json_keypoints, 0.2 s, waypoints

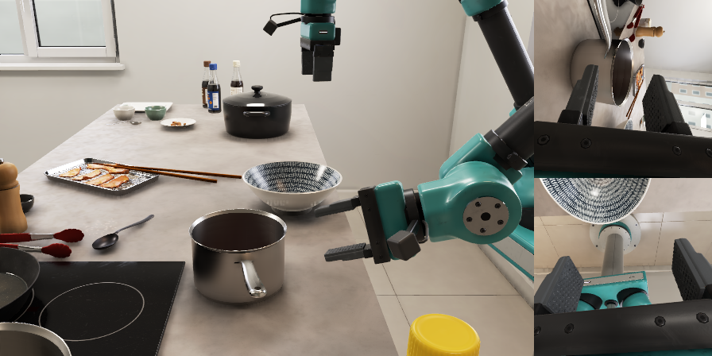R 619 -198 298, 0 0 -100, 0 -100 0, 94. L 717 288 153, 90 -33 -30, 17 -38 91, 48. Camera 894 869 445, -15 -93 -34, -99 16 0
{"right": {"points": [618.5, -197.5, 417.7, 618.6, -140.6, 297.7, 618.6, -254.5, 297.7]}, "left": {"points": [609.5, 327.5, 189.4, 722.7, 275.4, 184.2, 711.2, 301.1, 122.1]}}

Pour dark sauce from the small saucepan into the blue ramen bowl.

{"right": {"points": [618.6, -197.7, 417.7, 618.6, -140.7, 297.7, 618.6, -254.7, 297.7]}, "left": {"points": [634.0, 330.6, 144.1, 748.3, 283.6, 161.4, 744.0, 298.3, 94.9]}}
